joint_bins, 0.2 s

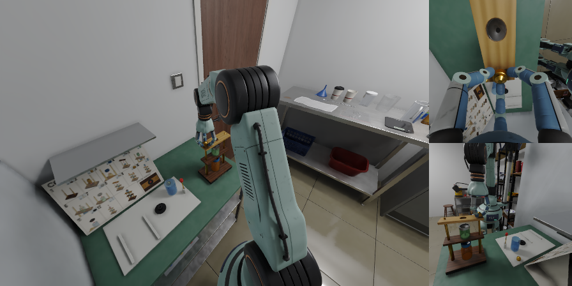R joints 22 27 87 2 62 -170, 507 -197 292, 1 1 -100, -84 55 -1, 26, tips 0 -21 147, 19 11 146, -18 10 147. Torso joints 319. Base. Camera 32 154 781, 58 -51 -64, -66 -75 0

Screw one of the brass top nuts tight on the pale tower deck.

128 128 128 128 128 128 15 128 127 127 126 126 128 128 129 128 128 128 128 128
